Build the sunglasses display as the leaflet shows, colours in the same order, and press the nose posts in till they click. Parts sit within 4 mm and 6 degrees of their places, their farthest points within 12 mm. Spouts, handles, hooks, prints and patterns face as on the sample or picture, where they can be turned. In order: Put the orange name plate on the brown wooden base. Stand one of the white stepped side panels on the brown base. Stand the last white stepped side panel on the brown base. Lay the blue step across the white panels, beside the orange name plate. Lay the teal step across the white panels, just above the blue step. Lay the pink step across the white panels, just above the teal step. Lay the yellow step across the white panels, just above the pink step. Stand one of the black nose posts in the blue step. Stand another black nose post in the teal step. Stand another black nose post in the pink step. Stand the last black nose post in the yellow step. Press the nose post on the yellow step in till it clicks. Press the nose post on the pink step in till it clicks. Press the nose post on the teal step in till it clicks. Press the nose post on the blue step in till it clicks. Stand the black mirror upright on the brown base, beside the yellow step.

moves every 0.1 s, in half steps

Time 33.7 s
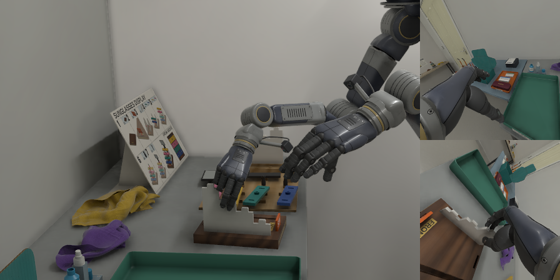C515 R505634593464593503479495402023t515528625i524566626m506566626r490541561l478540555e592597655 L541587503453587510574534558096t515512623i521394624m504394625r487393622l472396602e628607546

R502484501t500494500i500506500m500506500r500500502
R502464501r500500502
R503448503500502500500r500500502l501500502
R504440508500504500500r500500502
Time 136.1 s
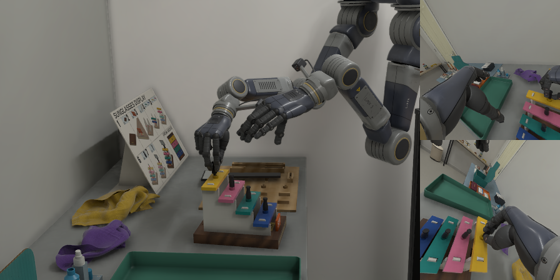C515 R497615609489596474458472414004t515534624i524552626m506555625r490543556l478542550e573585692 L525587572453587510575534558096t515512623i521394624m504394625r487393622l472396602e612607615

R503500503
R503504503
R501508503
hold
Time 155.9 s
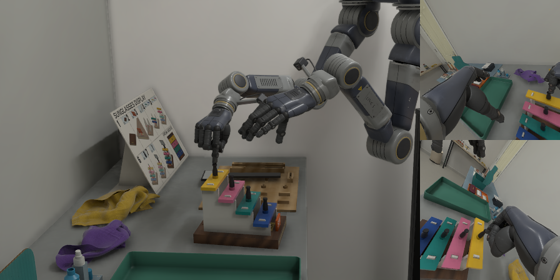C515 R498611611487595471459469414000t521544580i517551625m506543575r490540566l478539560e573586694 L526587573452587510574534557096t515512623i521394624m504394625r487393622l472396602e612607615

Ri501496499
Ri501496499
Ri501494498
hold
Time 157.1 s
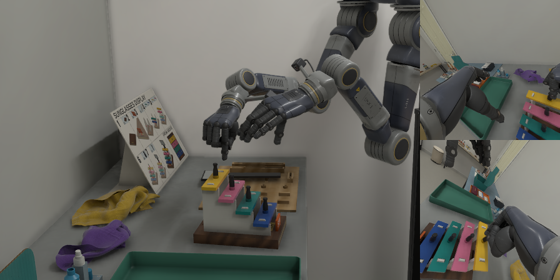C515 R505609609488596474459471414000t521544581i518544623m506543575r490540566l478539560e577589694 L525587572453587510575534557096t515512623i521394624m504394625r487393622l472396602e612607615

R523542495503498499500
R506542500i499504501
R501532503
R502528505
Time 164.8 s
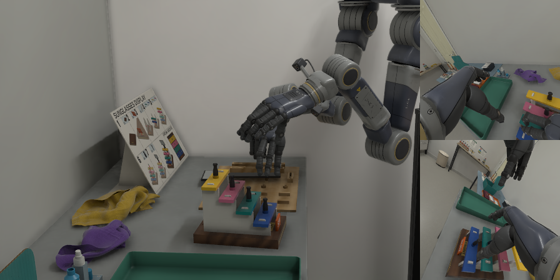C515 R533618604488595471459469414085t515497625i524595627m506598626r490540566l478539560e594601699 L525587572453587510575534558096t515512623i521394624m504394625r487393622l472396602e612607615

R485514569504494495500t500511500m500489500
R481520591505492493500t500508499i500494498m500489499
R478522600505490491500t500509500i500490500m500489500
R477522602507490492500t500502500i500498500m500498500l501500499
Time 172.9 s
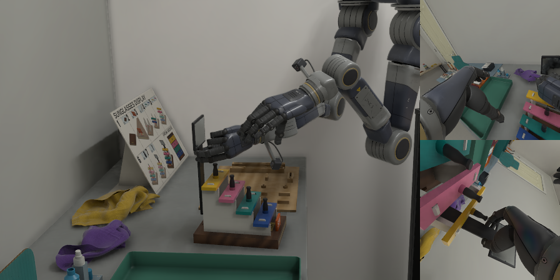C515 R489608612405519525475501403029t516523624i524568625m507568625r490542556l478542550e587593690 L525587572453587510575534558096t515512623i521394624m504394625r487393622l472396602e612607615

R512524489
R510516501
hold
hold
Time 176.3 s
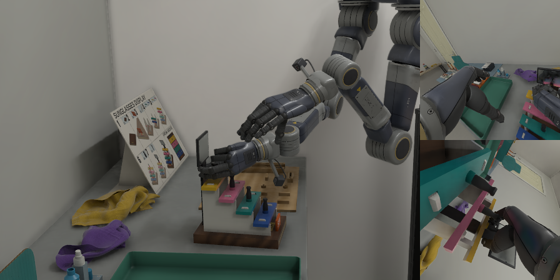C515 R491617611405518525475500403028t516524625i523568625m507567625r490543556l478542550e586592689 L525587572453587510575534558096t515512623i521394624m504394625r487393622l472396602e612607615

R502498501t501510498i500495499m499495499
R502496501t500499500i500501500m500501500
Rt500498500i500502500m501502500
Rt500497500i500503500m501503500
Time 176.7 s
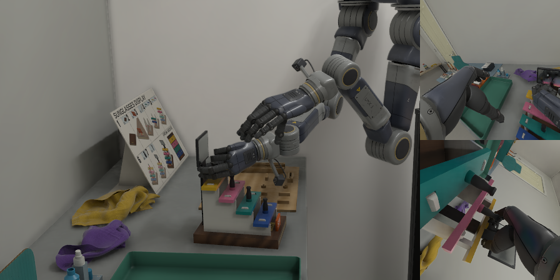C515 R491617610405518525475501403033t516521625i523569626m507569626r490543556l478542550e586592689 L525587572453587510575534558096t515512623i521394624m504394625r487393622l472396602e612607615

Rt500497500i500504500m501504500
Rt500489500i500511500m500511500r500499502l501498502
Rt500491500r500498506l501498505
Rt499494500m499507500r500498504
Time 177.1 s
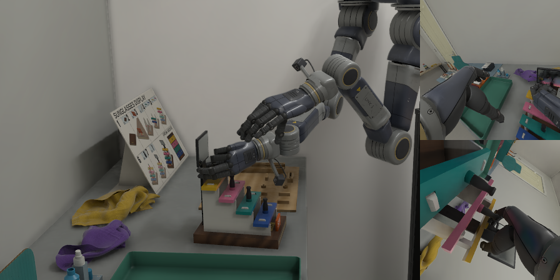C515 R491617610405518525475501403050t516513625i523579626m507578626r490542558l479540552e586592689 L525587572453587510575534558096t515512623i521394624m504394625r487393622l472396602e612607615

R501498503t499499500r500498507l500499506
R504498501
R518498498t500501500r500499505l500500504
R534494495
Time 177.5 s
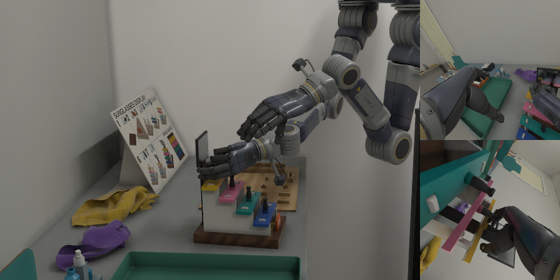C515 R493617610405518525475501403053t515512625i523581626m507580626r490540565l478539558e587593689 L525587572453587510575534558096t515512623i521394624m504394625r487393622l472396602e612607615

R549478492502500501500
R560460487
R567444485500500500500
R569436484
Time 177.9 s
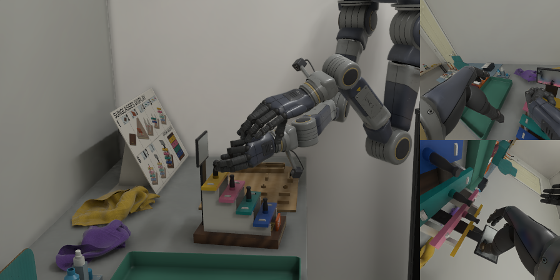C515 R505610607405518525475501403053t515513625i523581626m507580626r490540566l478539560e593596690 L525587572453587510575534558096t515512623i521394624m504394625r487393622l472396602e612607615

R567436485
R562442487
R548456491
R532470494
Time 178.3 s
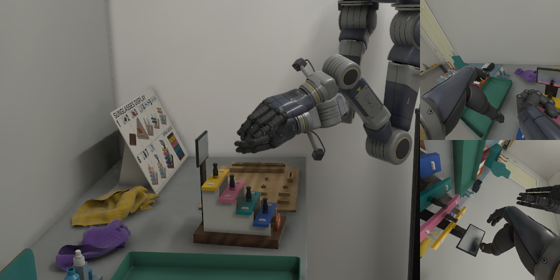C515 R517598604405518525475501403053t515513625i523581626m507580626r490540566l478539560e597597689 L525587572453587510575534558096t515512623i521394624m504394625r487393622l472396602e612607615

R516484497
hold
hold
hold
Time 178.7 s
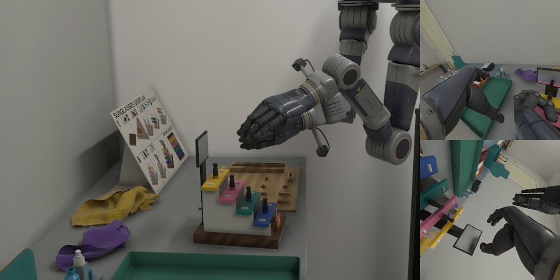C515 R519596603405518525475502403053t515513625i523581626m507580626r490540566l478539560e598597688 L525587572453587510575534558096t515512623i521394624m504394625r487393622l472396602e612607615

hold
hold
hold
hold
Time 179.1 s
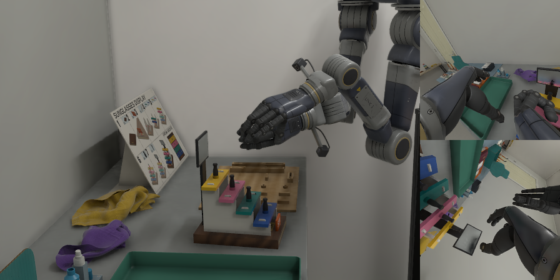C515 R519596603405518525475501403053t515513625i523581626m507580626r490540566l478539560e598597688 L525587572453587510575534558096t515512623i521394624m504394625r487393622l472396602e612607615

hold
hold
hold
hold
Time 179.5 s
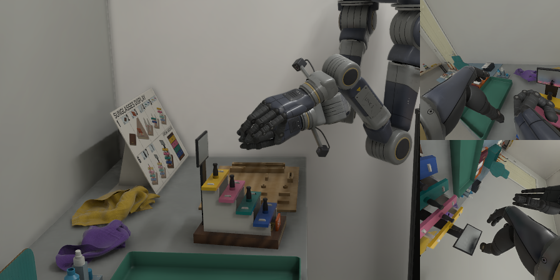C515 R519596603405518525475501403053t515513625i523581626m507580626r490540566l478539560e598597688 L525587572453587510575534558096t515512623i521394624m504394625r487393622l472396602e612607615

done
